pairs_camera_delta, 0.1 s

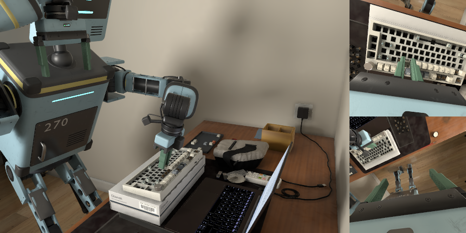R -278 -125 735, 3 95 31, -61 26 -75, 110. L -36 153 929, -20 89 42, 46 -29 84, 15. Base. Camera 1319, -2 -95 -31

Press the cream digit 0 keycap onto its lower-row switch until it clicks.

L: position x=+0 y=+1 z=+1 rotation rx=+0.0 ry=+0.1 rz=+0.1 grip=-2 | base forward=+0 left=+0 turn_left=+0.0
